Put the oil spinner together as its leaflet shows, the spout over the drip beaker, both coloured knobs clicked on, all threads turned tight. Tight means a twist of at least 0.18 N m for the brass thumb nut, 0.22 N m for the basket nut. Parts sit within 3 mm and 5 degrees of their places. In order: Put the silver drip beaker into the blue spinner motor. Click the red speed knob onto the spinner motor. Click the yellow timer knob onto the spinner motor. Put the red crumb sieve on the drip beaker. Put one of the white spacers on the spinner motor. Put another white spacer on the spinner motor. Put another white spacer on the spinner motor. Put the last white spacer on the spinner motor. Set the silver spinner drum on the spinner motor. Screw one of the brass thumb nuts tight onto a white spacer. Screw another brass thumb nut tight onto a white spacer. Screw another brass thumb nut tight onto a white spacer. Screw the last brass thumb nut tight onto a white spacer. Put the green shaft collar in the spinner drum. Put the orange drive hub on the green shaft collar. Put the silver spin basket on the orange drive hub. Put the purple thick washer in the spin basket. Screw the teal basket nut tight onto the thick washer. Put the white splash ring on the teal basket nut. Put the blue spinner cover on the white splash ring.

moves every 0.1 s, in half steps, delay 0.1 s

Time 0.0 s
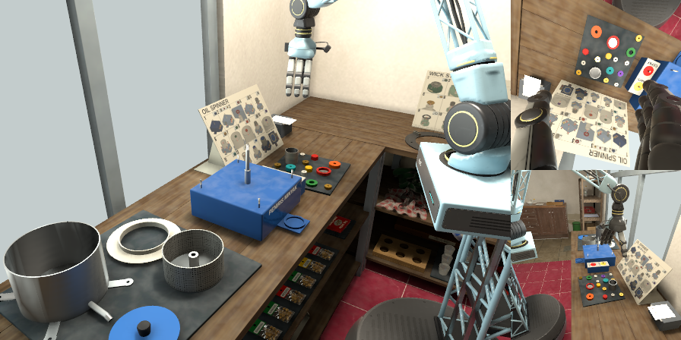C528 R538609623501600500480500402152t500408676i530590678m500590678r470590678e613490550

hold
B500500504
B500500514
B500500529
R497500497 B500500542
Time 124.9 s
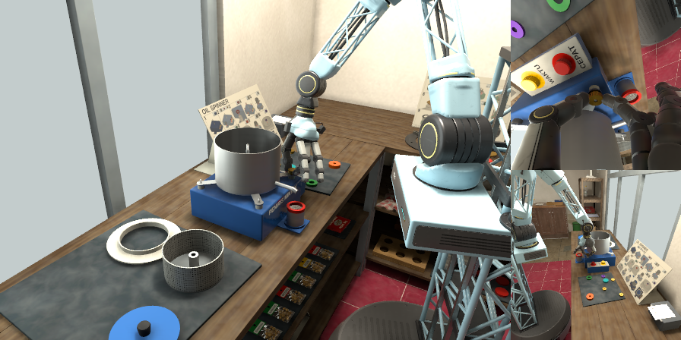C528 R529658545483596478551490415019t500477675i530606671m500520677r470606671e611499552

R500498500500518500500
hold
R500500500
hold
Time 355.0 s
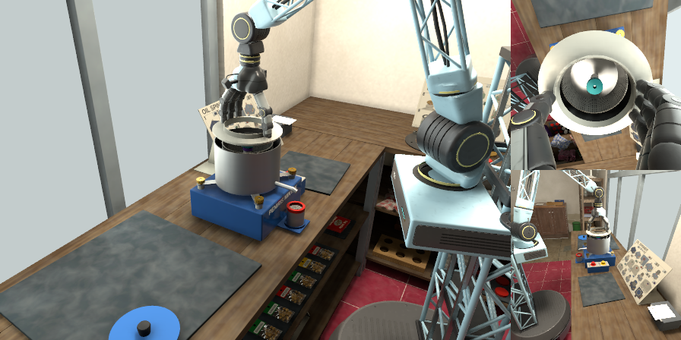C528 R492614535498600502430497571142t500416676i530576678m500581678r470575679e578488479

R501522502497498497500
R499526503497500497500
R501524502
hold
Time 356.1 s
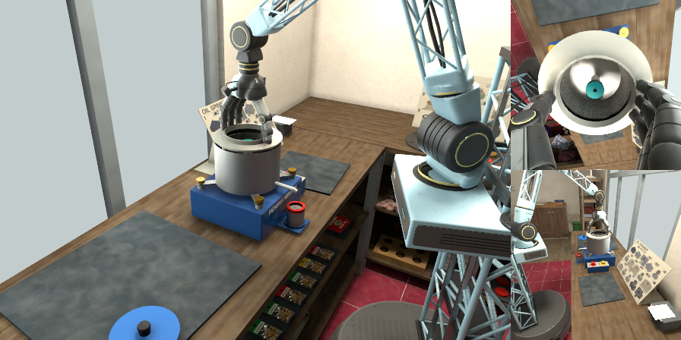C528 R492620536500600500429499571142t500416676i530576678m500581678r470575679e573490479

R500510500
R500510500
R500510500
hold
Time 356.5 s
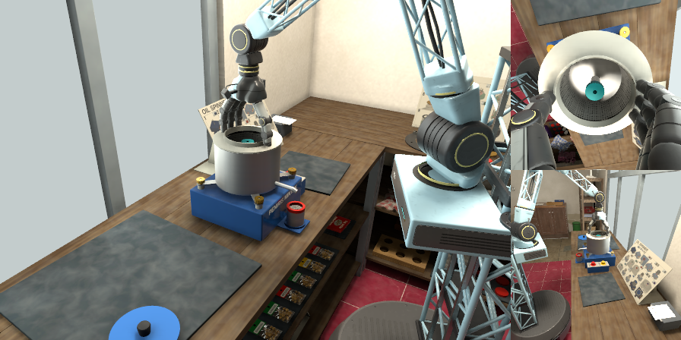C528 R492622536500600500429500571142t500416676i530576678m500581678r470575679e572491479

hold
R500500500
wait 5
Rt500509502i500494501m500495501r500495501
Rt500501500i500499500m500499500r500499500
R502498499t500499500i500501500m500501500r500501500
hold
R500498500t500500501i500501500m500501500r500501500
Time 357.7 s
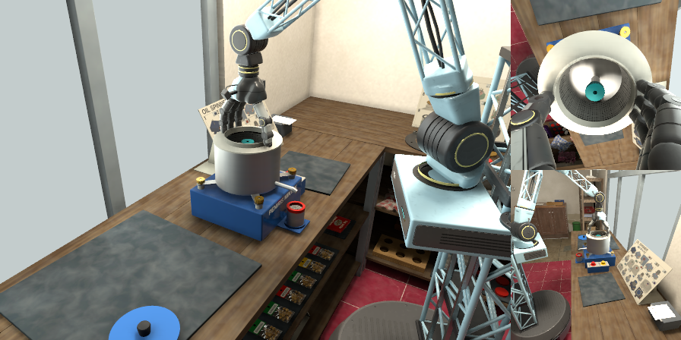C528 R492622536500600500429500571145t500414675i530577678m500582678r470576678e572491479

Rt500500501i500501500m500501500r500501500
Rt500496500i500504500m500504500r500505500
Rt500496501i500508501m500506501r500511500
Rt500494500i500511500m500506500r500508501
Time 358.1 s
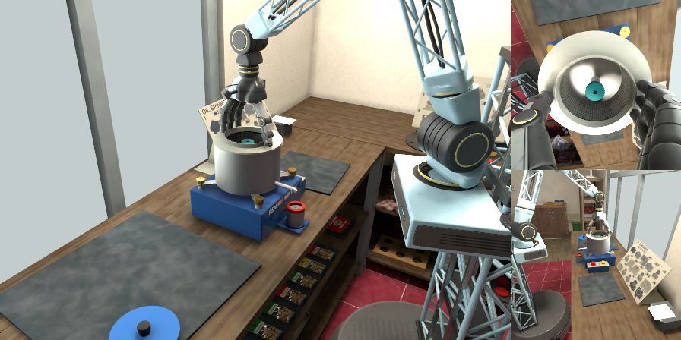C528 R492622536500600500429499571152t500410676i530582678m500587678r470582678e572490479

Ri500508500r500508500
hold
Rm500501500
Rt500501500
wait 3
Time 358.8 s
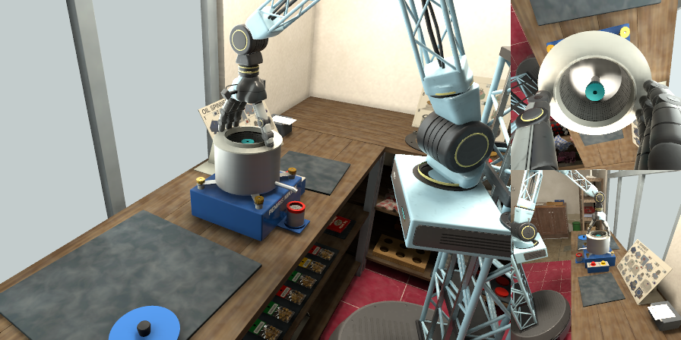C528 R492622536500600500429499571152t500408676i530590678m500591678r470591678e572490479

R500480500499500498500t500503500i500497500m500497500r500497500
R499460498t500506500i500493500m500493500r500493500
R497460493t500509500i500491500m500491500r500491500
R495474483t500510499i500490499m500490499r500490499
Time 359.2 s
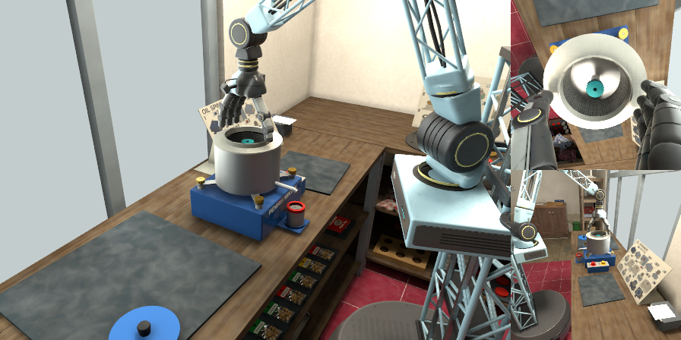C528 R492617535500600500429500571150t500412676i530585678m500585679r470585679e574490479

R483480459t500510499i500490499m500490499r500490499
R470480434t500508500i500490500m500490500r500490500
R459482409t500507500i500490500m500490500r500490500
R455488393501500502500t500506500i500489500m500489500r500489500
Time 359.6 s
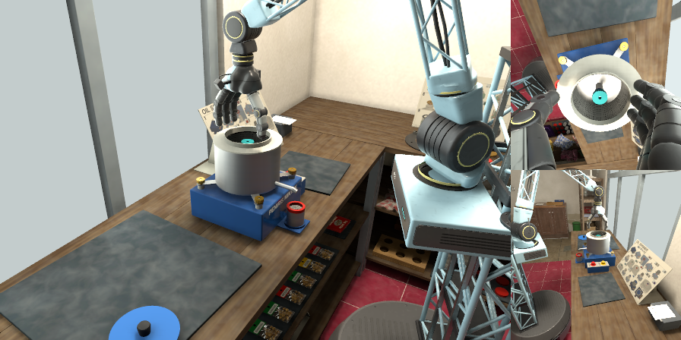C528 R487612525500600500429500571126t500423676i530572678m500572678r470572678e577488477

R452496388t500507500i500488500m500488500r500489500
R452504388t500507499i500488500m500488500r500489500e485512459
R452518388t500508499i500489500m500489500r500489500e476516454
R455526389t500509500i500489500m500489500r500488500e472518455
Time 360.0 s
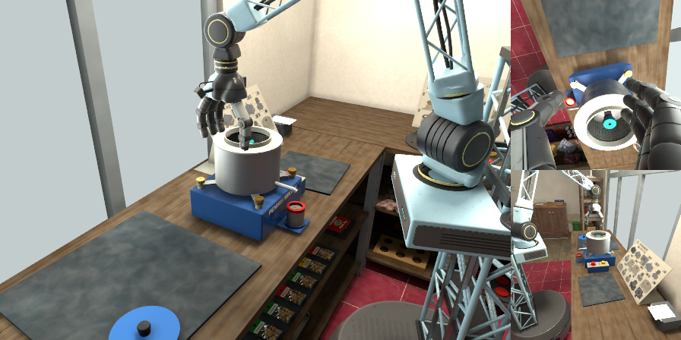C528 R476613498500600501429499571101t500432676i530557678m500557678r470557678e574491467

R458534392t500509500i500489500m500489500r500488500e470522454
R457542394t500510500i500488500m500488500r500488500
R458550396t500511500i500488500m500488500r500488500
R460556400499500503500t500511500i500488500m500488500r500488500
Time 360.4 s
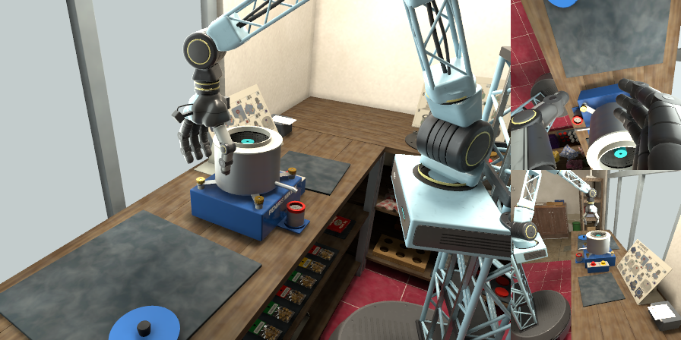C528 R468620478500600501429499571081t500441676i530545678m500545678r470545678e569495459

R461562402t500510500i500489500m500489500r500489500
R463566403t500510500i500495500m500495500r500495500
R464570405t500511500i500496500m500496500r500496500
R465572408501500502500t500512500e461550443
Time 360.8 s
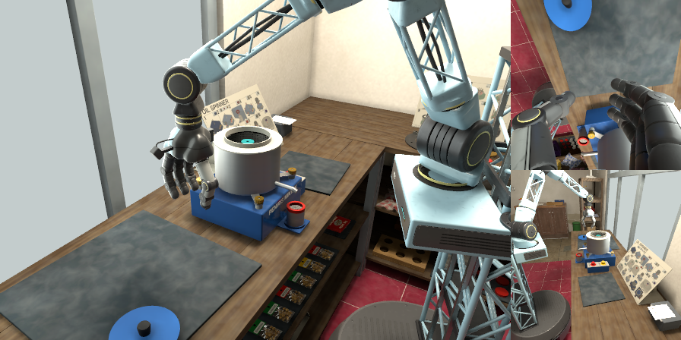C528 R460633457500600501429499571059t500452676i530534678m500534678r470534678e560503449

R466574410t500507500i500500501m500499500r500499500e462554440
R464574409t500503499i500497499m500497499r500497499e461556445
R464572409499500503500t500501500i500499500m500499500r500499500e463560448
R464572409t500504500r500501500
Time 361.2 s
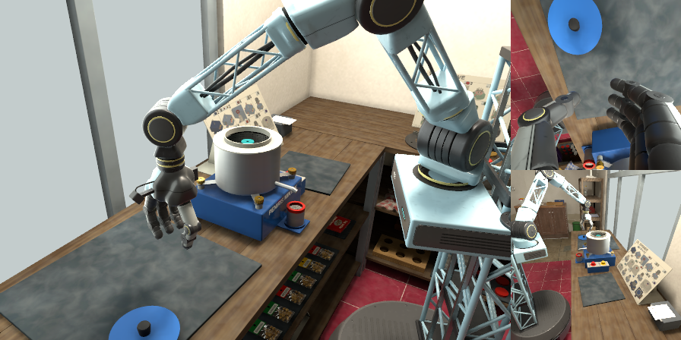C528 R452649437499600502429498571048t500461676i530532678m500532678r470532678e551515436

R465570406t500505499i500499500m500499500r500499500
R465568406t500510498i500495499m500495499r500495499
R466564408t500502500i500501500m500501500r500501500
R465556413r500502500
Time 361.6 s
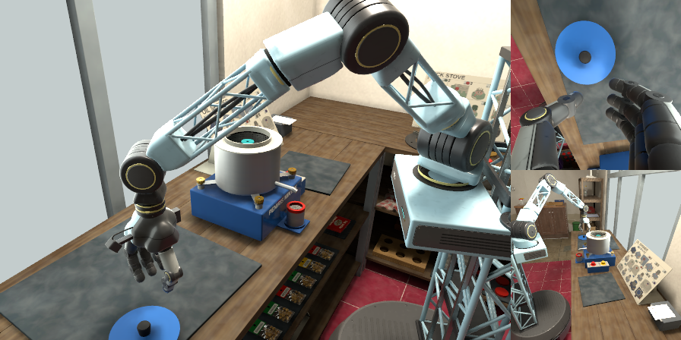C528 R445664417499600502429498571040t500467675i530530677m500530677r470530678e543530426

R470544428
R478530448500500504500
R489514474
R497502493
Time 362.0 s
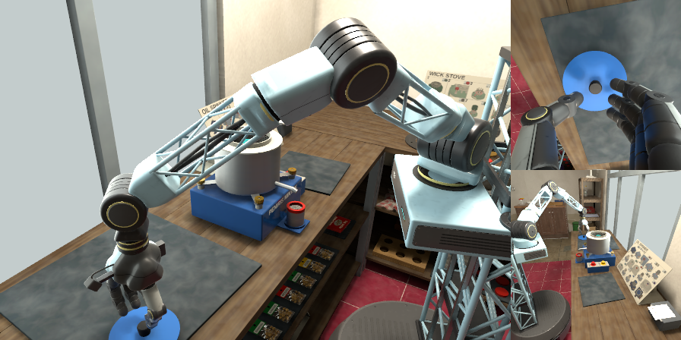C528 R439673403498600503429497571044t500466676i530532678m500532678r470532678e538542418

hold
hold
R499520503t500501500i500499500m500499500r500499500
R500540504i500501500m500501500r500500501
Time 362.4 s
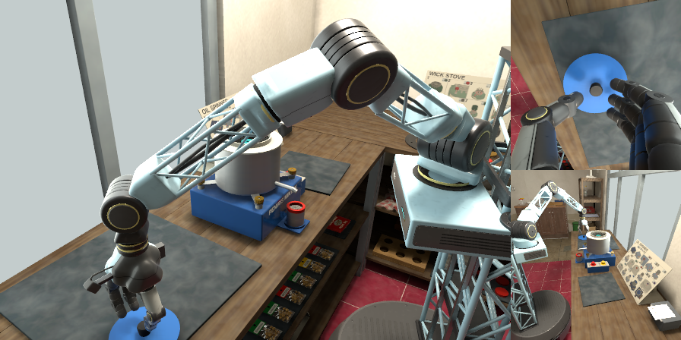C528 R439673403497600503429496571044t500466676i530533678m500532678r470533678e538543418

R500548504t500503500i500499500m500499500r500499500
R499536503t500501500r500499500e491522493
R500520500t500504500i500495500m500496500r500496500e494516492
R500512500t500506500i500492500m500492500r500492500
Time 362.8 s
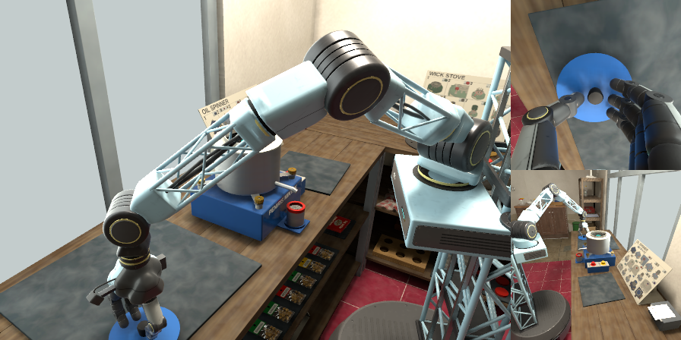C528 R439682403498600503429496571040t500468676i530531678m500531678r470531678e535548416

Rt500510500i500490500m500490500r500490500
Rt500511500i500489500m500489500r500489500
Rt500501500i500499500m500499500r500499500
Rt500502498i500501499m500499499r500500499
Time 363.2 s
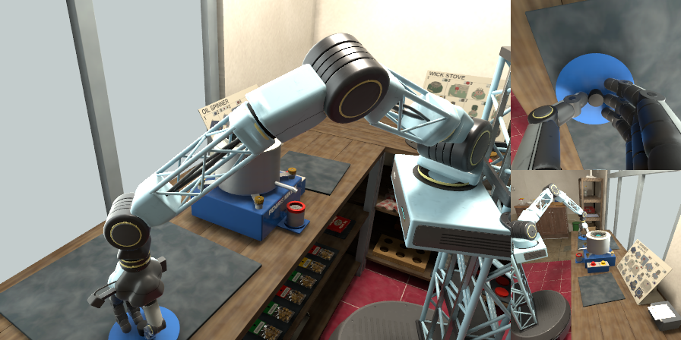C528 R439683403497600502429496571026t500475676i530521678m500524679r470521678e535548416

Rt500506497i500500499m500497498r500500499
Rt500508497m500496498r500498499
R500494500t500508498i500497499m500494498r500497499
R501474502r500497499
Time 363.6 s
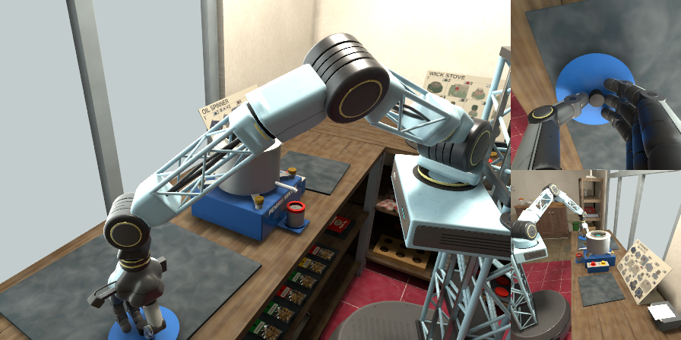C528 R439683403497600503429496571025t500477675i530521677m500525678r470521677e535548416

R502450506i500498500m500492499
R509426522i500498500m500492498r500498500
R517412541m500491498
R525408559m500490497
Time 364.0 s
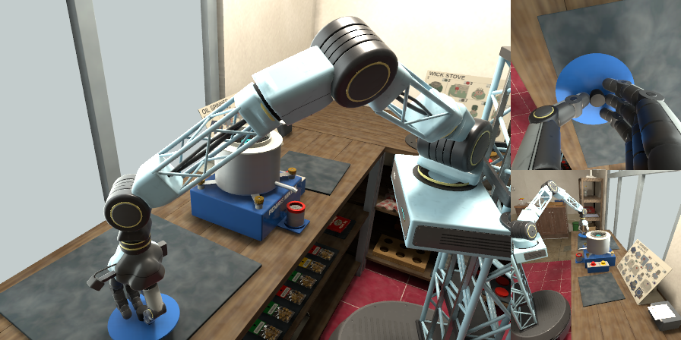C528 R440671406497600502430496571025t500478675i530519677m500526678r470518677e538542418

R530410570i500499500r500499500
R532418580
R534422585e537434541
R535426587e539438540
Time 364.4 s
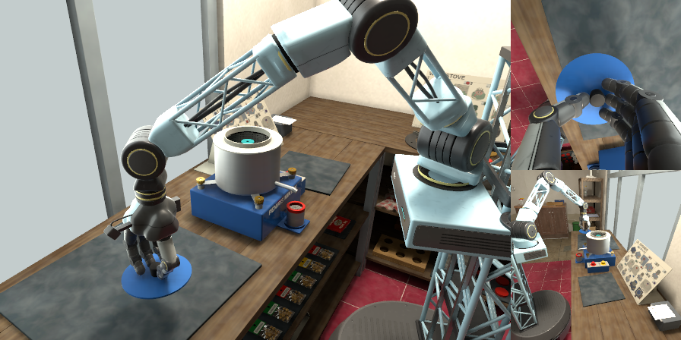C528 R446653422496600502430496571025t500478675i530518677m500525678r470517677e546525427

R537428587
R536430591
R537432593
R537434593
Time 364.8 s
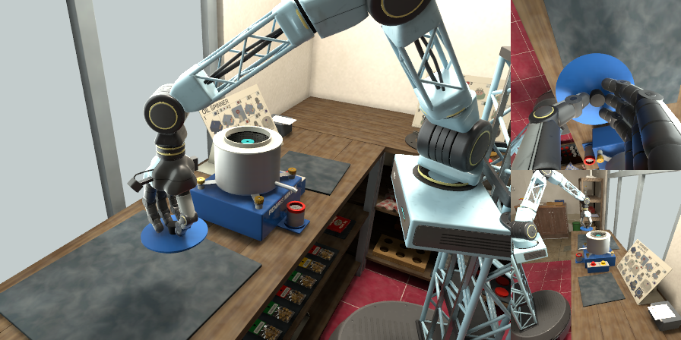C528 R455636443497600502430496571025t500478675i530518677m500525678r470517677e557508440

R538436595
R538438595
R539440597
R539442597e540464544
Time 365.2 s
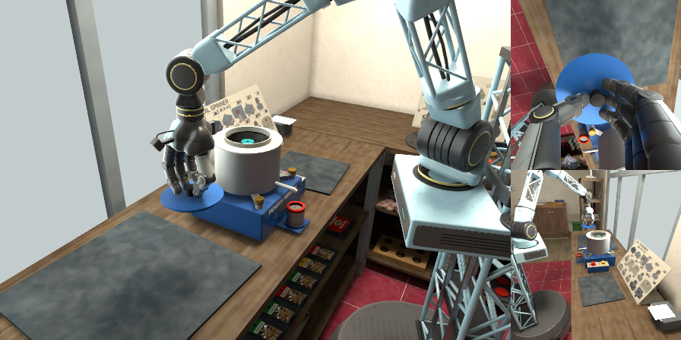C528 R462624460497600502430496571025t500478675i530518677m500525678r470517677e564501449

R539446598
R540450600
R542454604
R542458604
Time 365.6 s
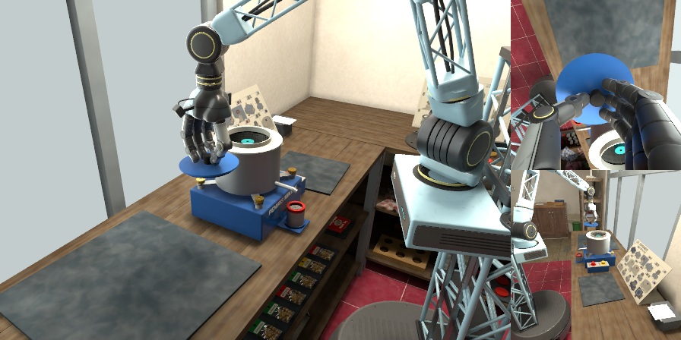C528 R471612484497600502430497571025t500478675i530518677m500525678r470517677e575491462

R542464604
R543472608
R544480609
R544490609e512492529
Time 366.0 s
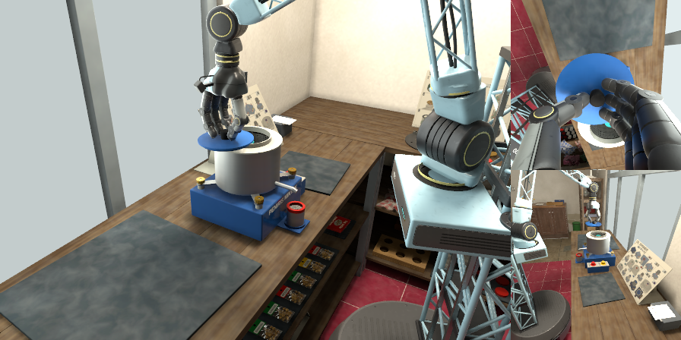C528 R479606504497600502429497571025t500478675i530518677m500525678r470517677e580488470

R543500608
R540508600
R537514593
R528516571
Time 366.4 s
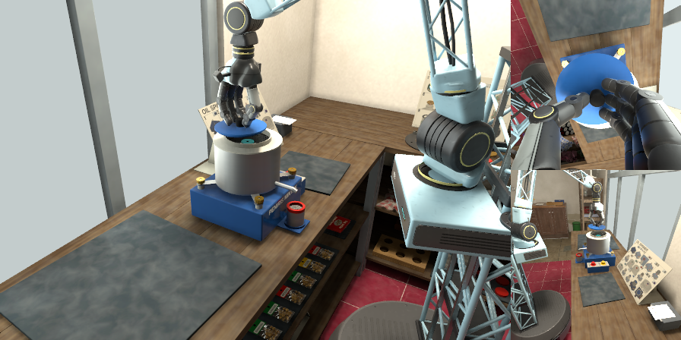C528 R488607526497600502429497571025t500478675i530518677m500525678r470517677e582486476

R518512547
R510506524
R505502511
Rt500505499m500489497
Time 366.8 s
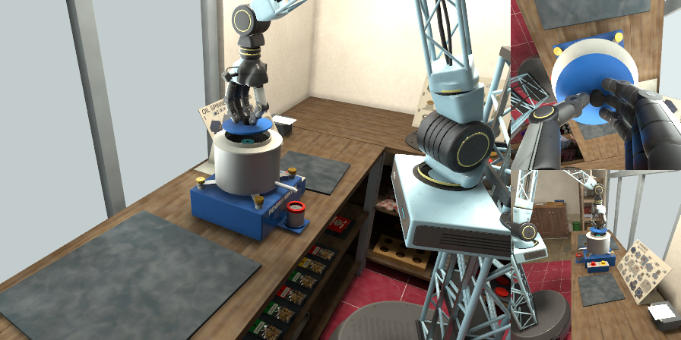C528 R492609535497600502429497571025t500478675i530518677m500525678r470517677e581487479

hold
hold
R502508499503500501500
R504520498504500505500
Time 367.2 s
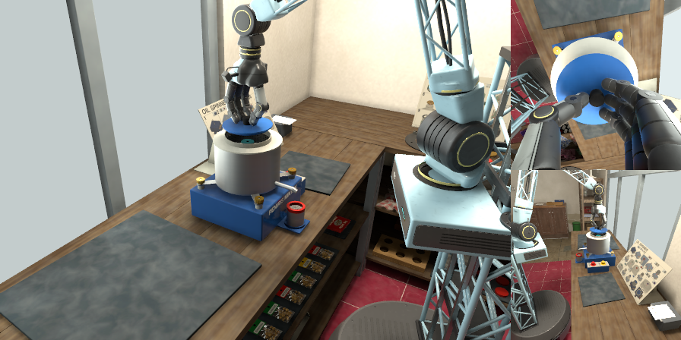C528 R492609535497600502429497571025t500477675i530518677m500524678r470517677e581487479

R503524497505500507500
R503520497504500505500
R502512499
R502506499501500502500
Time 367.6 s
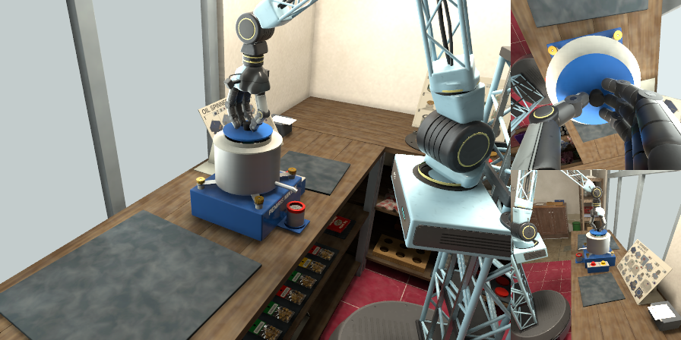C528 R492614535494600505430492571025t500477675i530518677m500524678r470517677e582487479

R500500500
hold
hold
hold
R501500502
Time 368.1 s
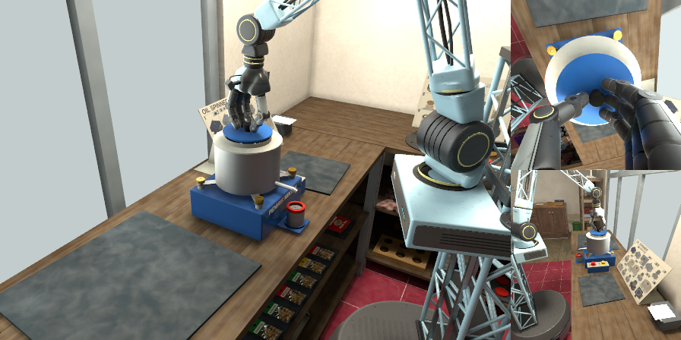C528 R492615535494600505430492571025t500477675i530518677m500524678r470517677e582486479

R500504500
R500508500
R500510500
R500508500
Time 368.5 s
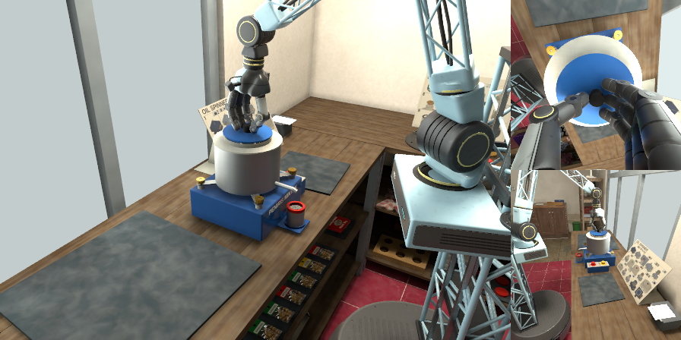C528 R492616535493600505430492571025t500477675i530518677m500524678r470517677e581487479

R502508499
R502506499
hold
R500500500
hold
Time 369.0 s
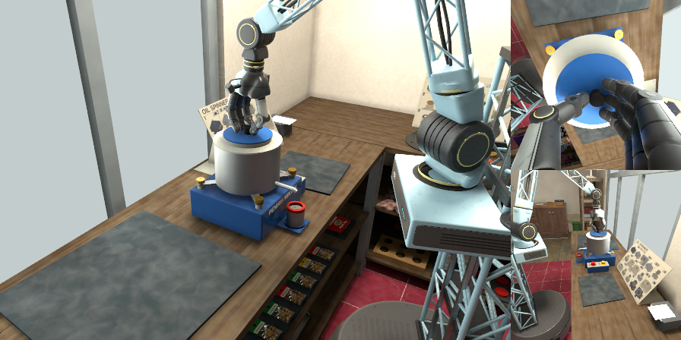C528 R492617535494600505430492571024t500477675i530518677m500525678r470517677e580487479

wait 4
R500500500500494500500t500504499i500499500m500493498r500499500
R500500500500490500500t500501500i500499500m500498500r500499500
Rt500499500i500501500m500501500r500501500
hold
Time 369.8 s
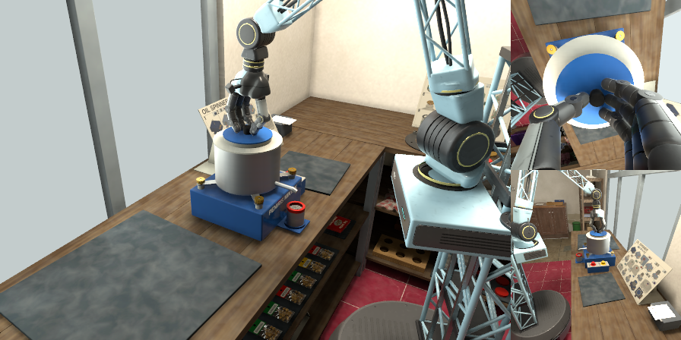C528 R492617535494600505427492568026t500477675i530517676m500525679r470517677e580487479

Rt500499500i500502500m500501500r500502500
Rt500498500i500502500r500502500
Rt500495500i500505500m500504500r500505500
Rt500490500i500510501m500507499r500510501
Rt500487500i500511501m500507499r500512501
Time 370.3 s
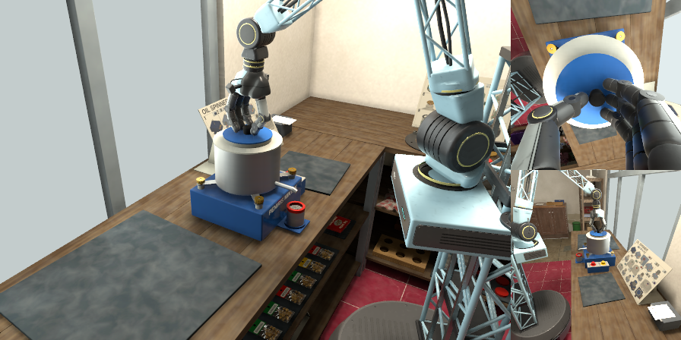C528 R492617535493600505427492567031t500474675i530521677m500528679r470521677e580487479

R500488500t500487500i500509501m500504499
R500462500t500490501m500501500r500506501
R501430502t500498500m500499500
R501402502t500503500
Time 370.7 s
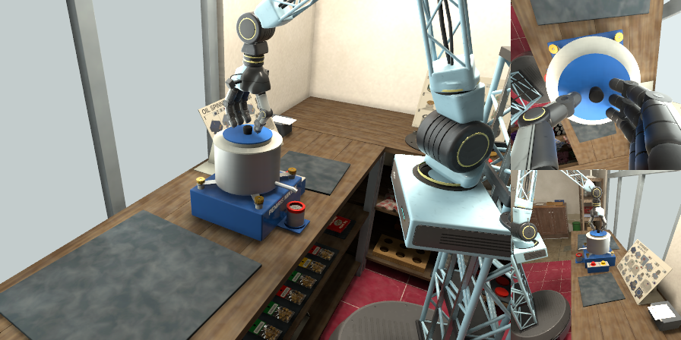C528 R492612535493600505427492567049t500461676i530531678m500533678r470531678e583486480

R500398500t500504500i500501500
R499410498
R500436500
R500468500
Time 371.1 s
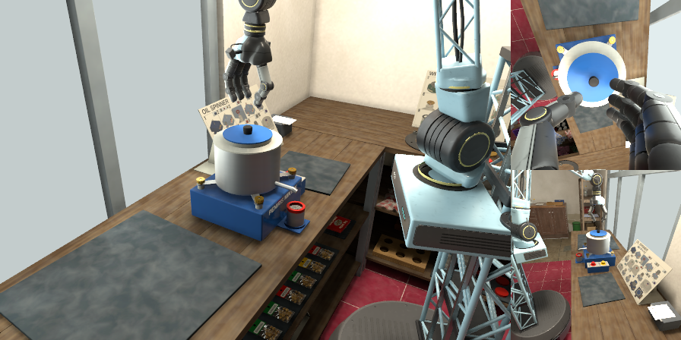C528 R492592535493600505427491568045t500465676i530532678m500533678r470532678e593483482

hold
hold
hold
hold
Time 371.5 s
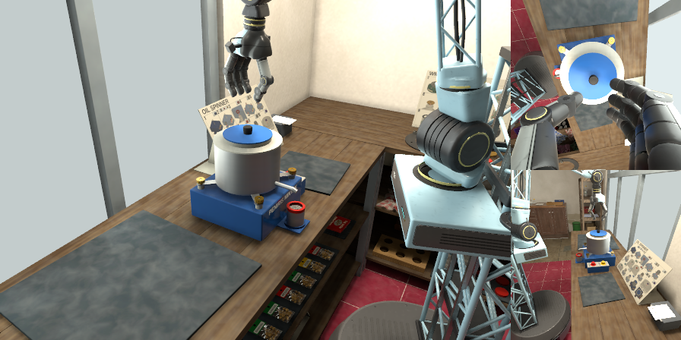C528 R492590535493600505427492568044t500465676i530532678m500533678r470532678e595482483

hold
hold
hold
hold
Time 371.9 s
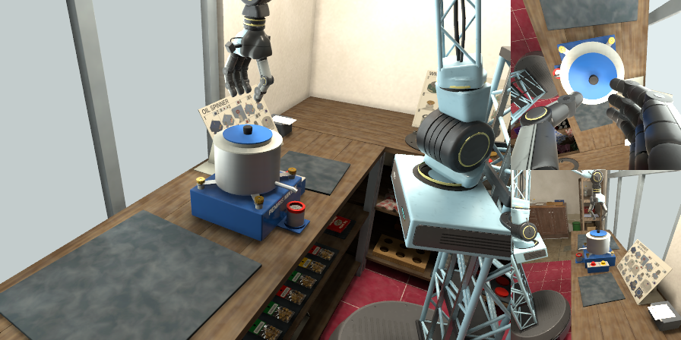C528 R492590535493600505427492568044t500465676i530532678m500533678r470532678e595482483

hold
hold
hold
hold
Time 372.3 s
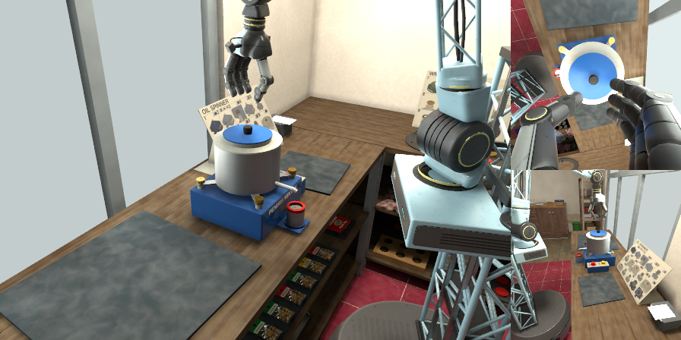C528 R492590535493600505427492568044t500465676i530532678m500533678r470532678e595482483

done
